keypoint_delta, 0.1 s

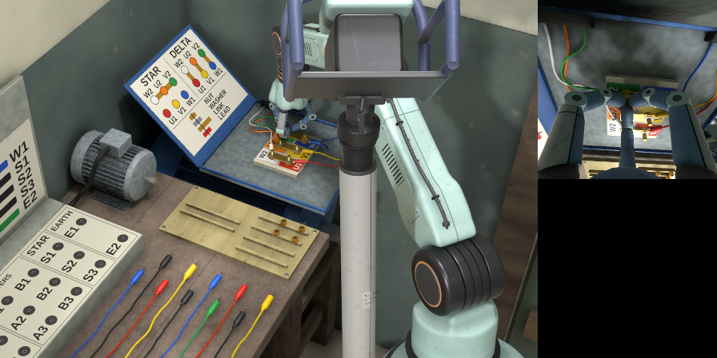R 65 1314 1603, 0 100 1, 63 1 -78, 7, tips 0 -12 133, 10 6 133, -10 6 132. Base. Camera 1344, 1 67 74, 100 -2 0

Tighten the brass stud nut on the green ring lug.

R500500500505500495494500505t500504498i494496495m506498496
